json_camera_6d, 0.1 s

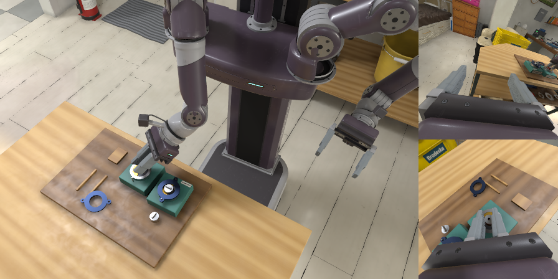R -190 69 956, -69 62 37, -35 -74 57, 19. L 331 56 907, -58 77 -28, -81 -52 26, 94. Base. Camera 876, -1 -61 -79
{"right": {"position": [-0.190, 0.069, 0.956], "rotation": [-0.628, -0.267, -0.731, -0.355, -0.738, 0.574], "gripper": 0.019}, "left": {"position": [0.331, 0.056, 0.907], "rotation": [-0.052, -0.374, -0.926, -0.812, -0.524, 0.258], "gripper": 0.094}, "base": [0.000, 0.000, 0.000]}

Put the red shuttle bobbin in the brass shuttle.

{"right": {"position": [-0.189, 0.073, 0.959], "rotation": [-0.629, -0.267, -0.731, -0.355, -0.738, 0.574], "gripper": 0.010}, "left": {"position": [0.331, 0.056, 0.907], "rotation": [-0.053, -0.375, -0.926, -0.812, -0.523, 0.258], "gripper": 0.094}, "base": [0.000, 0.000, 0.000]}
